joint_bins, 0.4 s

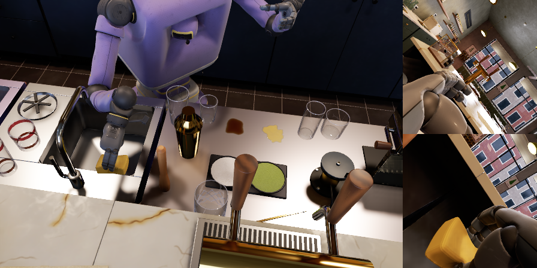R joints 35 35 5 107 -8 -97 27, 540 -541 316, 3 -35 -94, 70 -66 27, 35, tips 16 14 106, 26 65 107, 7 65 107. L joints 58 25 -17 113 79 -52 82, 536 84 596, -15 -98 11, -99 15 1, 83, tips 17 11 104, 26 -92 107, 7 -92 107. Torso joints 258. Camera 1187 -716 1212, -49 40 -77, 60 80 3

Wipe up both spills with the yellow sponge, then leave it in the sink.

136 126 128 175 150 125 112 62 128 128 128 128 128 128 128 128 128 128 128 128 128 128 128 128 255 128 128 128 128 128 128 128 128 128 128
